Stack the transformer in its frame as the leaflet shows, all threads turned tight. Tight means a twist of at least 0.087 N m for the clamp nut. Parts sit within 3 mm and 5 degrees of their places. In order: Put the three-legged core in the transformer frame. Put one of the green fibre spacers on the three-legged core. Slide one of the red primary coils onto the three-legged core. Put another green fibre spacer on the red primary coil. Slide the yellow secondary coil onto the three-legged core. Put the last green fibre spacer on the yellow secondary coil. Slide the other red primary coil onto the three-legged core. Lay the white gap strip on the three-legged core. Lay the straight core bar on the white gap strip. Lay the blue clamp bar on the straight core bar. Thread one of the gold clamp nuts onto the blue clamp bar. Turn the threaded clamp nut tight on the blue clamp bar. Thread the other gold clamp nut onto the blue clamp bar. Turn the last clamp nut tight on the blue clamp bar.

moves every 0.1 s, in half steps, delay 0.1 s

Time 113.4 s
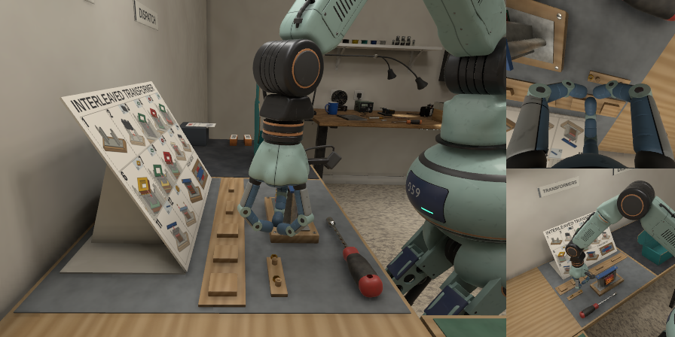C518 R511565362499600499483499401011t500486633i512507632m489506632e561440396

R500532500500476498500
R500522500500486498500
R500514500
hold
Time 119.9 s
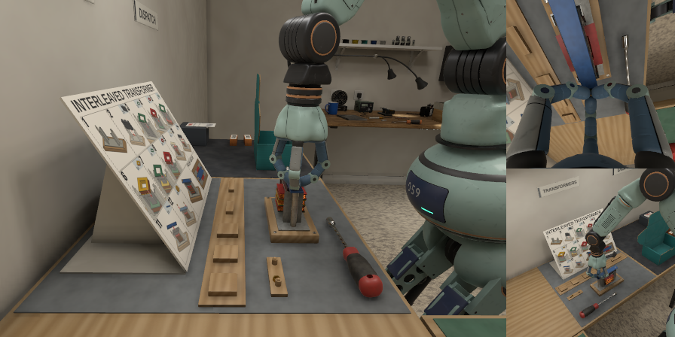C518 R521552384500600500557500418005t500490632i509505633m491505633e572423410

R498500500500608500500
R498500500500610500500
R498500500500608500500
R498500500500608500500
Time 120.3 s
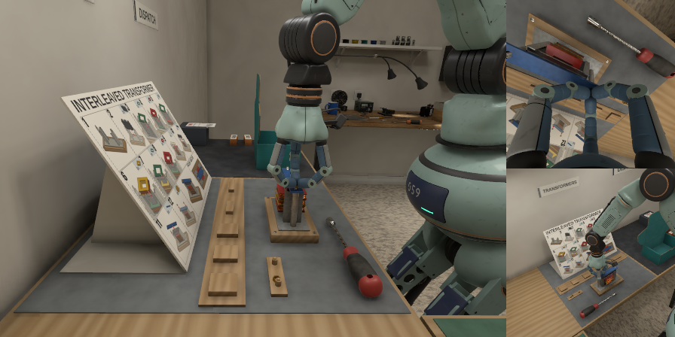C518 R521552384500600500479500402005t500490632i509505633m491505633e572423410

R498500500500606500500
R498500500500606500500
R498500500500608502500
R498500500500608502500
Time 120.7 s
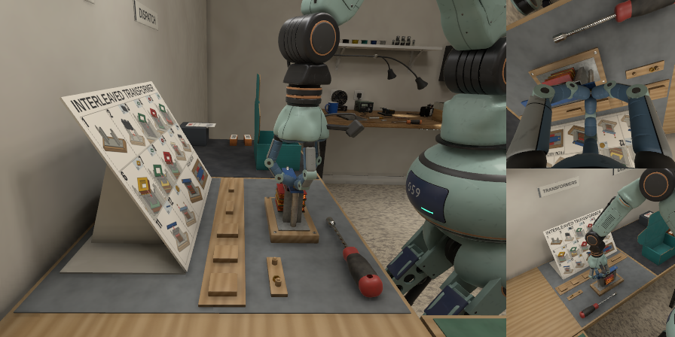C518 R521552384500600500415500447005t500490632i509505633m491505633e572423410

R498500500500608500500
R498500500500606500500
R498500500500608500500
R498500500500608502500
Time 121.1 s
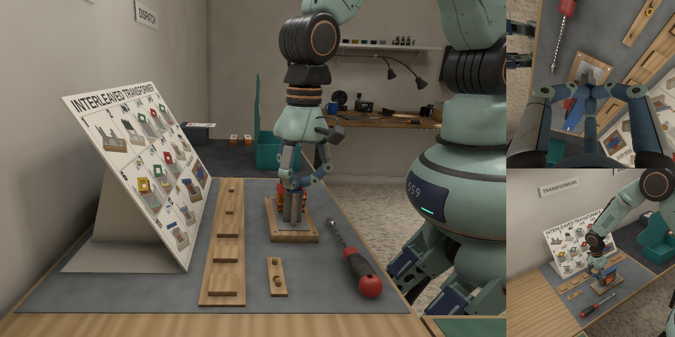C518 R521552384500600500403500525005t500490632i509505632m491505633e572423410

R498500500500606502500
R498500500500606500500
R498500500500608500500
R498500500500608500500
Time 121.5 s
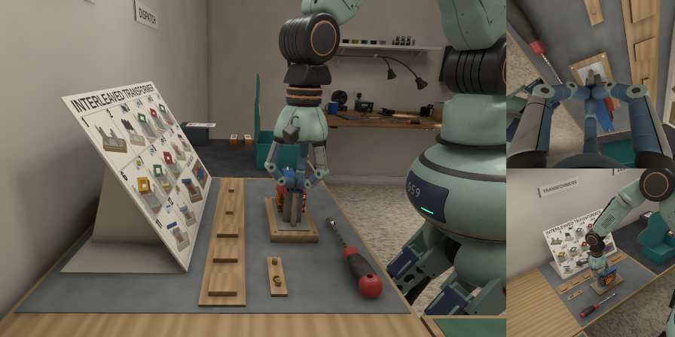C518 R521552384500600500442500581005t500490632i509505632m491505633e572423410

R498500500500610500500
R498500501500606500500
R498500501500606502500
R498500500500604502500
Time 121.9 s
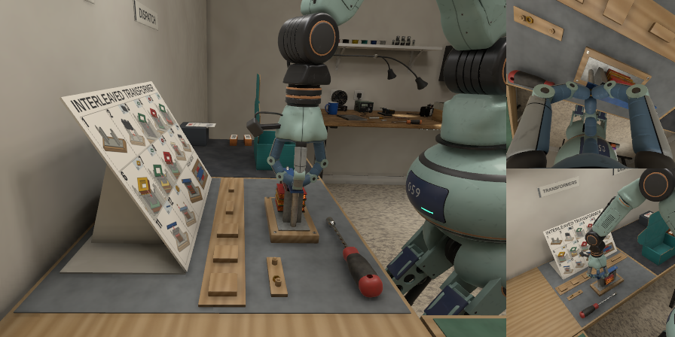C518 R521552384500600500529500596005t500490632i509505633m491505633e572423410

R498500500500588500500
R498500500500566500500
R500500500500536500500
hold
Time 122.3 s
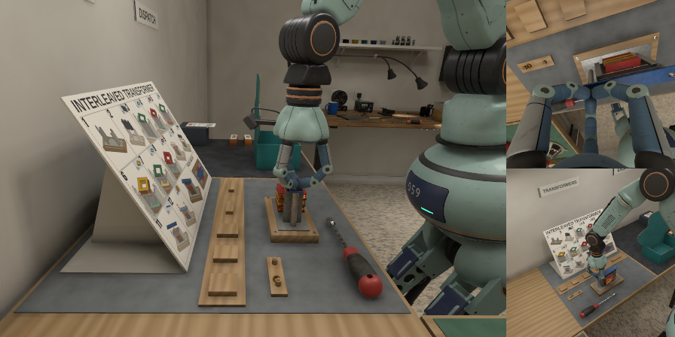C518 R521552384500600500571500570005t500490632i509505633m491505633e572423410

hold
Rt500511492i485491487m515491487
R498500500500498500500t500504497i494497496m506497496
R498500500500496500500t500499500i501500500m499500500
R500500500500492500500t500496500i503502500m497502500
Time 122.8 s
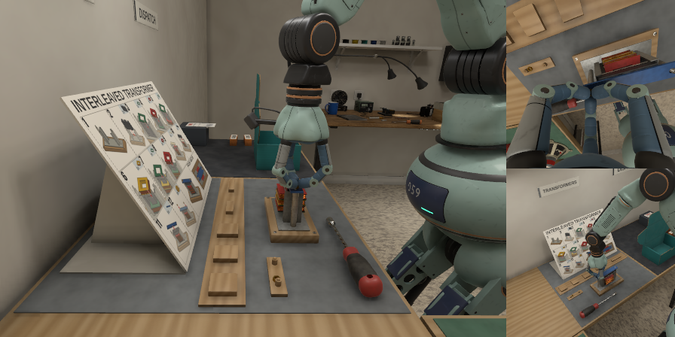C518 R521552384500600500571500570005t500490632i509505633m491505633e572423410

R500500500500474500500
R500500500502452500500m497502500
R500500500500426500500
R500500500500406500500t500499500
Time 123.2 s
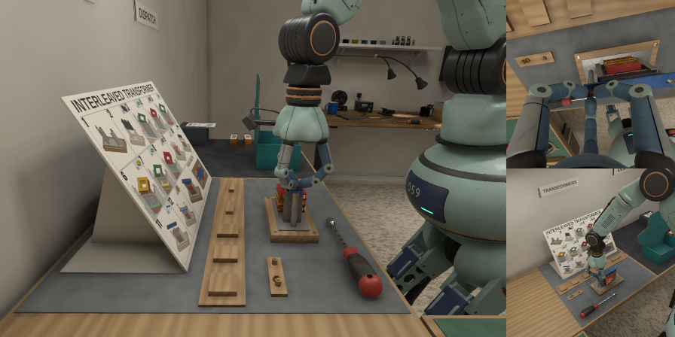C518 R521552384500600500550500587012t500487632i512507633m488507633e572423410

R500500502500396500500
R500500500500394500500
R500500500500394500500
R500500500500394500500
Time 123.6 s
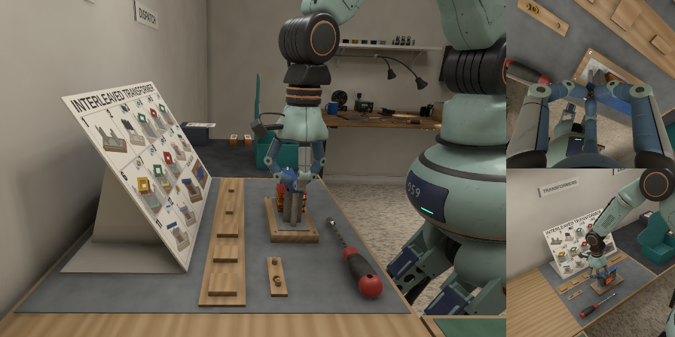C518 R521552384500600500475500597013t500486632i512507633m487507633e572423410

R500500500500394500500
R500500500500392500500
R500500500500392500500
R500500500500394500500
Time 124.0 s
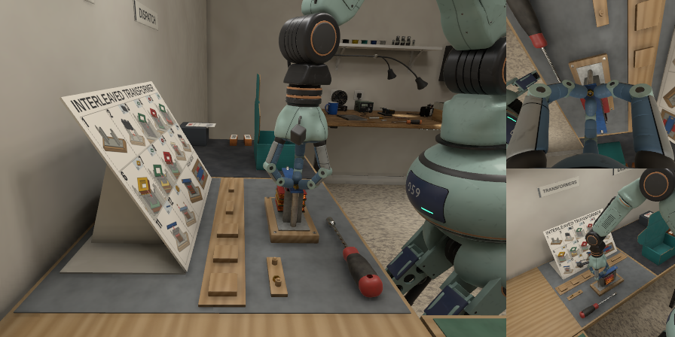C518 R521552384500600500413500550013t500486632i512507633m487507633e572423410

R500500500500394500500
R500500500500394500500
R500500500500394500500
R500500500502394500500
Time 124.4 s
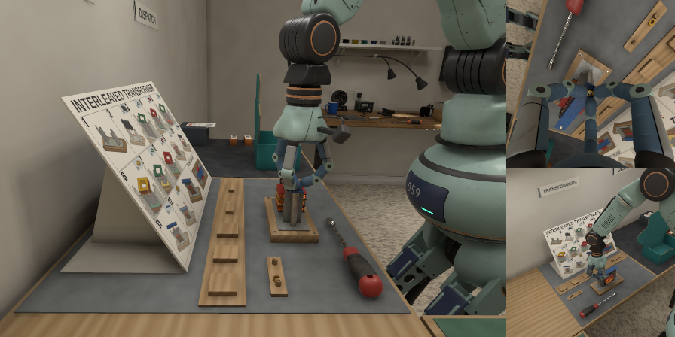C518 R521552384500600500402500482013t500486632i512507633m487507633e572423410

R500500500502394500500
R500500500500394498500
R500500500500394498500
R500502500500394500500
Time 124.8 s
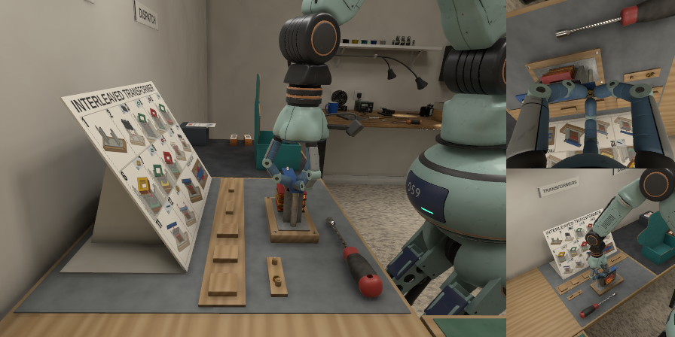C518 R521552384500600500444500417013t500486632i512507633m487507633e572423410

R500502500500394500500
R500500500500394500500
R500500500500392500500
R500500500500394500500
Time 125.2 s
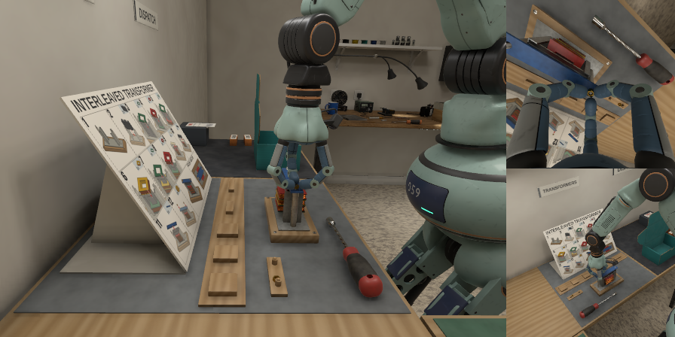C518 R521552384500600500530500405013t500486632i512507633m487507633e572423410

R500500500500394500500
R500500500500398500500
R500500500500414500500
R500500500500436500500
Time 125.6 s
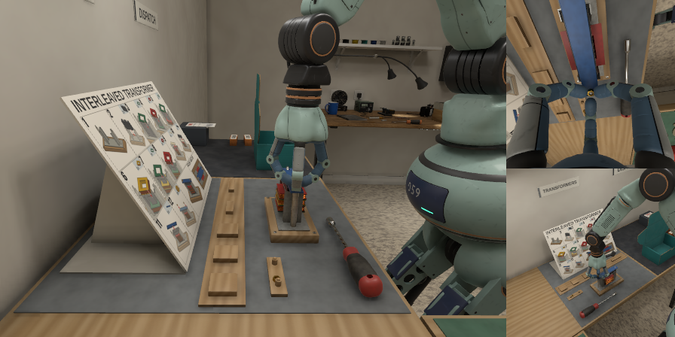C518 R521552384500600500584500445013t500486632i512507633m487507633e572423410

R500500500500464500500
hold
hold
hold
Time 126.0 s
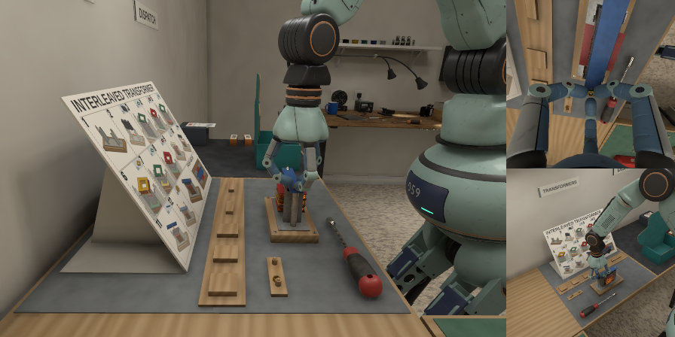C518 R521552384500600500596500473013t500486632i512507633m487507633e572423410

R500500500500502500500t500505500i496497500m504497500
hold
R500500500500504500500t500505500i496497500m505497500
R500500500500510500500t500504501i498499500m505497500
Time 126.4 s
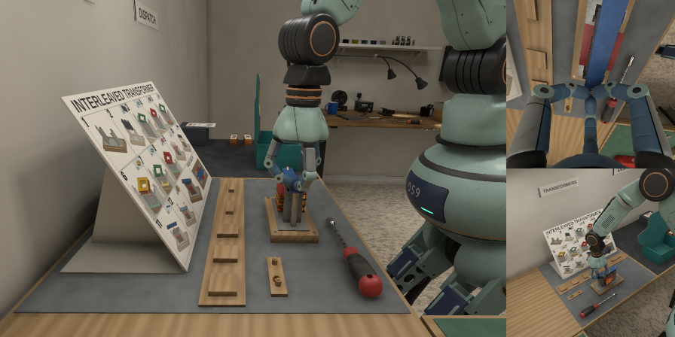C518 R521552384500600500596500472005t500490633i509505633m491505633e572423410

R500500500500526500500t500500499i498499499m501500499
R500502500500546500500t500503497i494497496m505497496
R500502500500574500500i494497495m505497495
R500500500500594500500t500505497i492496495m507496495
